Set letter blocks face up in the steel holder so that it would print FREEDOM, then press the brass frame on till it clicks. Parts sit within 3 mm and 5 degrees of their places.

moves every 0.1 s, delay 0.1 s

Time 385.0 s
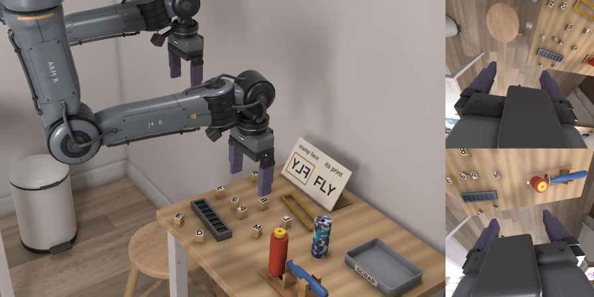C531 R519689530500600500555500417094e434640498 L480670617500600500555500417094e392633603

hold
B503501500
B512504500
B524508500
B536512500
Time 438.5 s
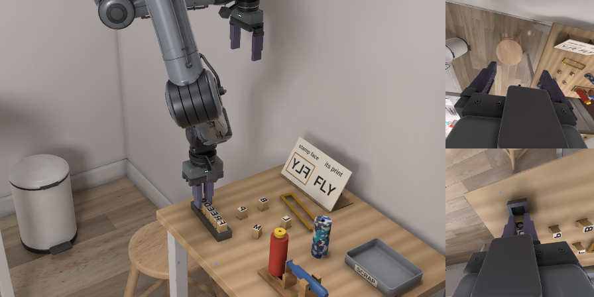C531 R492741581500600500589500546019e490629512 L521670669500600500555500416094e433633656

hold
hold
hold
hold
R500495500
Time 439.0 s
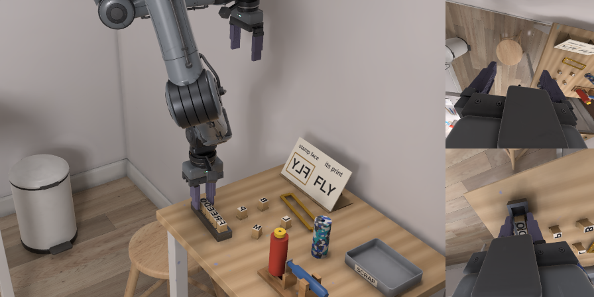C531 R492741581500600500589500546031e490629512 L521671669500600500555500416094e433633656

R500490500
R501484499500502500500
R503482498500506500500
R508488494500517500500
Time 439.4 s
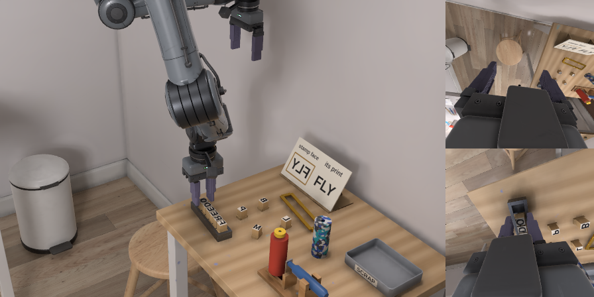C531 R492737581500600500590500545031e490628510 L521670669500600500555500416094e433633656

R514496490500530500500
R517499488500540501500
R521500486500546501500e478502495
R522500485500548500500
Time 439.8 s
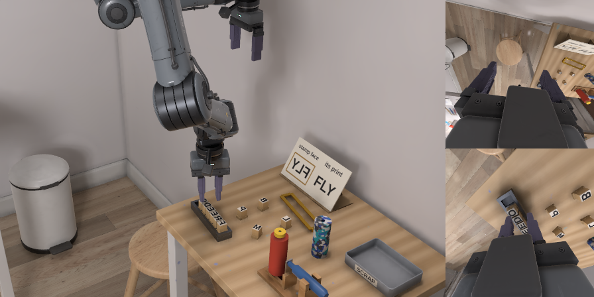C531 R498733577500600500600500504031e483628506 L521670669500600500555500416094e433633656

R523500485500549499500
R522501485499549500500
R522500485499549500500
R522500485500549500500
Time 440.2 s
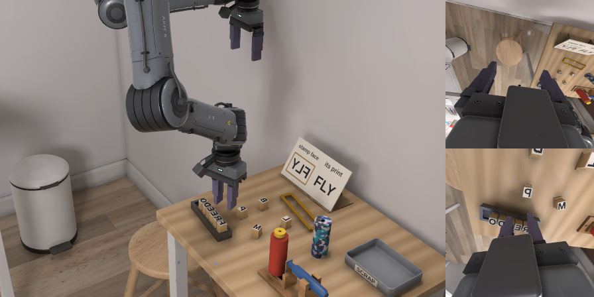C531 R508733571500600500576500435031e472630507 L521671669500600500555500416094e433633656

R522500485500549500500
R523500485500548499500
R523500485499548499500
R521500486499545500500
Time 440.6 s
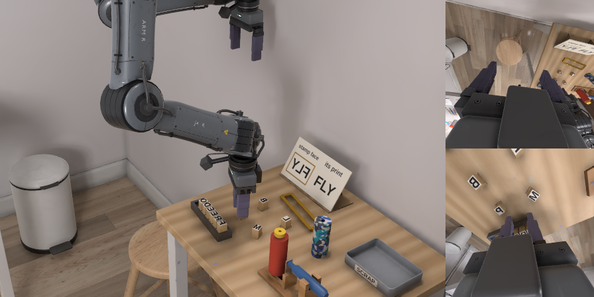C531 R517733564500600500510500401031e459634515 L521670669500600500555500416094e433633656

R519501489500540500500
R513504492500528499500
R507508495500515499500
R503509498
